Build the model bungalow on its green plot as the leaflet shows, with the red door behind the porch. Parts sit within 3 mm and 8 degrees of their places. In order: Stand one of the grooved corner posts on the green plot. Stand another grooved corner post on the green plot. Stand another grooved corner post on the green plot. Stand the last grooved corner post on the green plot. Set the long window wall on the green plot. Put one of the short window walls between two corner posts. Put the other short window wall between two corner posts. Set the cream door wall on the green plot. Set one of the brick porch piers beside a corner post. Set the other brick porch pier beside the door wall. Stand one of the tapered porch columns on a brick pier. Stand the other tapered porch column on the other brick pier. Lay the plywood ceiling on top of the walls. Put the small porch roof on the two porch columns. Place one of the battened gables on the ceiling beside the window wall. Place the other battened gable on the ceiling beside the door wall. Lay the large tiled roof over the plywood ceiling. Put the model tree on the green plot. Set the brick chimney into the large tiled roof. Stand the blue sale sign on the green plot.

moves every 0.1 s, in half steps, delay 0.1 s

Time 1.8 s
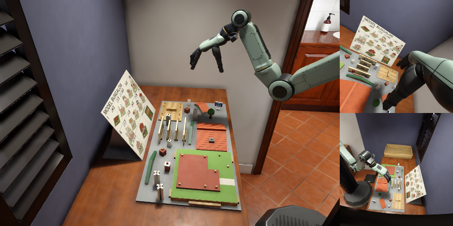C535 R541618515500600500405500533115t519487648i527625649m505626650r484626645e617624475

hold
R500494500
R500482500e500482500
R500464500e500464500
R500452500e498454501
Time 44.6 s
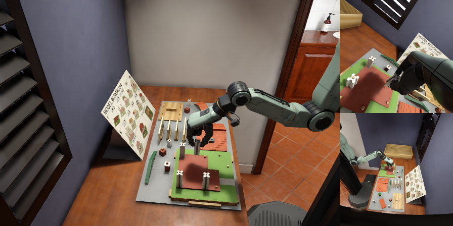C535 R525663432496600500401496515006t520537648i521571650m508554576r487551567e639635438

R539540538
R520540519502504499500
R506538505
R500522500
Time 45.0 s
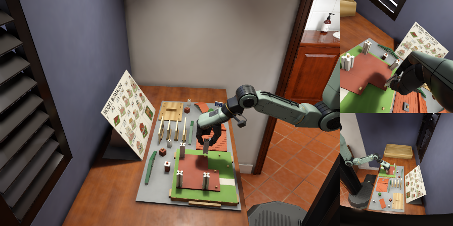C535 R534671441497600500402497520006t520537648i521571650m508554576r487551567e650636439

hold
hold
hold
hold
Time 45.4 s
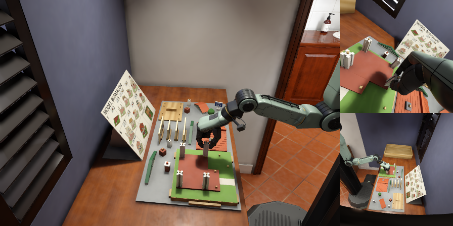C535 R534674441497600501402497520006t520537648i521571650m508554576r487551567e651636439

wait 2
R500500500500498500500
R498502501500494500500
R498504501500492500500
R498508501
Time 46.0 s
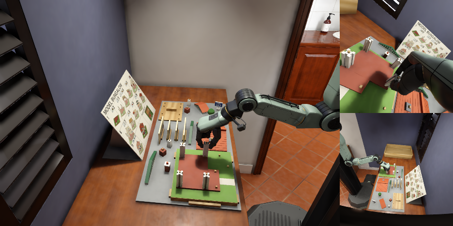C535 R534674441497600501402497517006t520537648i521571650m508554576r487551567e651636439

R500510500
R500510500
R500508500
R500508500
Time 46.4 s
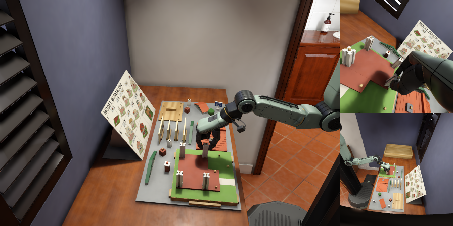C535 R534676441497600501401497516006t520537648i521571650m508554576r487551567e651636439

R500510500
R500510500
R502506499
hold
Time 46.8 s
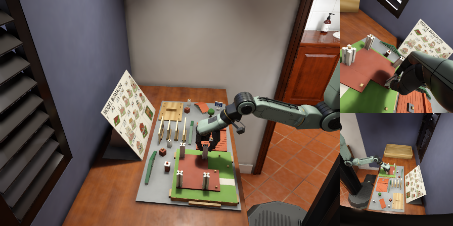C535 R534678441497600500401497516006t520537648i521571650m508554576r487551567e651636439

R500502500
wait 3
R500500500t501507498i501493498r500501500
R500498500t499500500i500499500r500499500
Rt500499500i500501500r500499500
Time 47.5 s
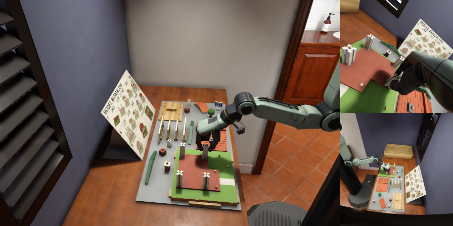C535 R534678441497600500401497516007t519537648i521572650m508554576r487551567e651636439

Rr500499500
Rt501500500i500501500r500501500
Rt501499500i500501500r500501500
Rt500495500i499505500m500500501r500500501
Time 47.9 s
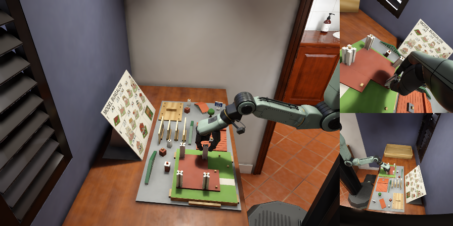C535 R534678441497600500401497516009t520535649i521574650m508554576r487550567e651636439

Rt500491500i499511499m500500502r500498506
Rt500494500i499509500m500499509r500497507
Rt500498500i499505500m500499506r500499509
R500496500m500500507r500500506
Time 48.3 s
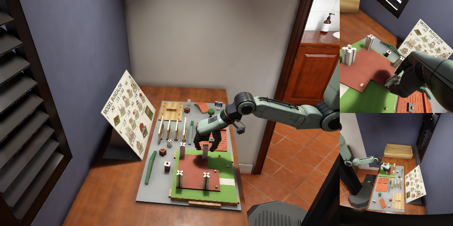C535 R534678441497600500401497516021t520528649i520583650m508553581r487548573e651636439

R500480500i500499500m500501504r500500505
R500462500t500501500m500501504
R497446503
R488442510499500498500t500501500i500497500m500499504
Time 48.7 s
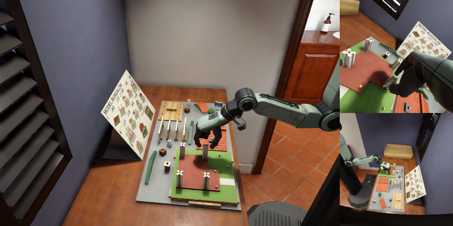C535 R534672441497600501401497516020t520529649i520583650m508553586r487548579e650636439

R468462531t500505500i501494500
R447488552499502498500
R434504566i501495500
R429510570499502498500t500504500i500497500
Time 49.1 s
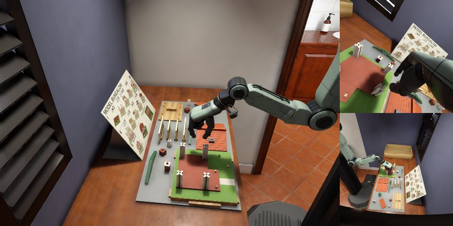C535 R526666449498600500402498517012t520533649i521578650m508552590r487548580e641636440

R429510570t500501500i500497500
R429510570502502499500t500506499i500493498m500500498r500501498
R429512570t500501500i500499500m499500500r500501500
R429512570502502499500t500501500i500501500r500500501
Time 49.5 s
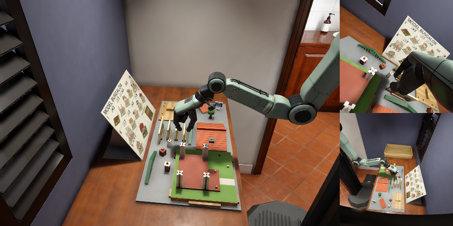C535 R510668465500600500402500518006t520537648i521572649m508552589r487549579e624632445

R429512570
R429512570
R436510563501502502500
R444508557501504502500
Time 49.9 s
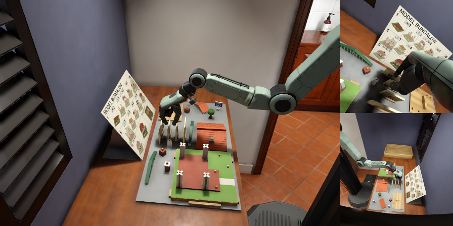C535 R494671480501600500402501519007t520537648i521574650m507552590r487548580e608625452

R455508545502502501500
R468506533
R482502516
hold
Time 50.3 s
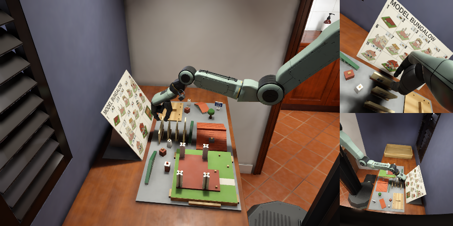C535 R485673489501600500402501520007t520537648i521574650m507552590r487548580e597618458

hold
R501500498500502500500
hold
hold
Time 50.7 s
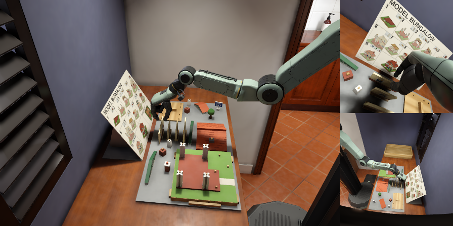C535 R485673489501600500402501521007t520537648i521574650m507552590r487548580e596618459

hold
R500522500
R498542501
R498548501
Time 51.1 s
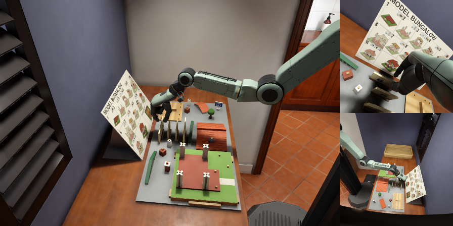C535 R485676489501600500402501521007t520537648i521574650m507552590r487548580e596617459

R498544501t500501500i500499500
R500530500t499504500i500496500
R500512500
Rt499504500i500496500
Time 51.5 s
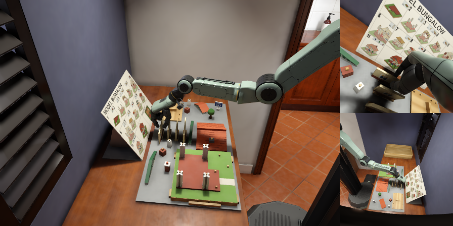C535 R485684489501600500402501521004t519539648i521572650m507552590r487548580e595617459

Rt500504500i500496500
Rt500504500i500496500
Rt500504500i500495500
Rt500504500i500495500
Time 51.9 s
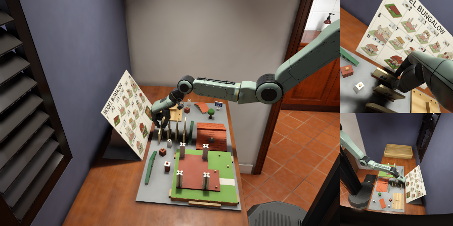C535 R485684489501600500402501521000t519544649i522568650m507552590r487548580e595617459

Rt501500500i500499500
Rt501506498i501494497m501500498r500500498
Rt501512496i502489495m501500496r500500496
Rt502515494i503486494
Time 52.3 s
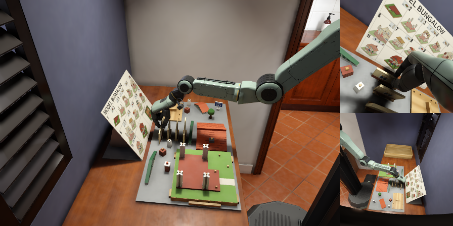C535 R485684489501600500402501521000t520545649i522566650m508552589r487548579e595617459

Rt501514495m500500496r500500496
R500496500i502486495m500500496r500500497
R502478499m500500496r500500497
R503458497m500500496r500500497
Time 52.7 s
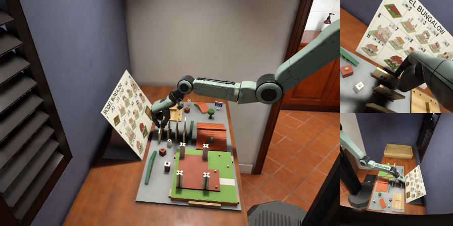C535 R485683489501600500402501521000t520546648i522566650m508552583r487548574e595617459

R507442481m500500496r500501497
R512434463500500500500
R519428444t502513496m500500496r500501497
R525430432
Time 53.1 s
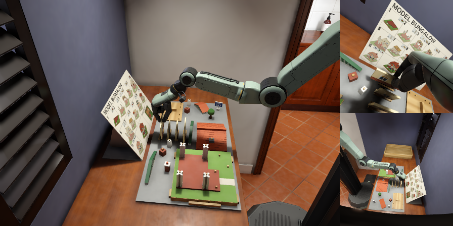C535 R487670484500600500402500521000t519546648i522565650m508552579r487549571e598619456

R529444418
R532460407499502498500m500502498r500501498
R533474402
R534480400
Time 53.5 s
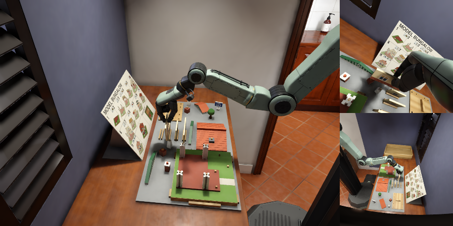C535 R493659465500600501402500522000t519546648i522565650m508554576r487550568e604624449

R536482397r499501499
R534482398
R534484400500502500500
R535488402
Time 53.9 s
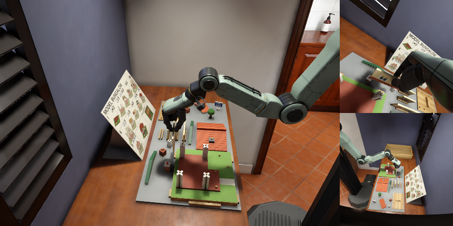C535 R501654443500600501403499522000t519546648i522565650m508554575r486551567e611628440

R532496411
R525504425498500499500
R515516454
R507524481
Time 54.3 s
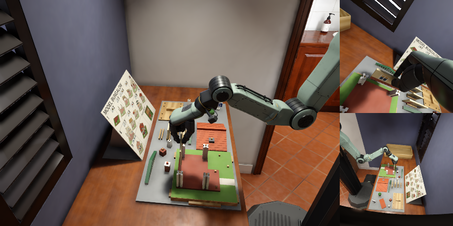C535 R507654425499600501403499523000t519546648i522565650m508554575r486551567e616630434

R501518498
R500506500
hold
hold
hold
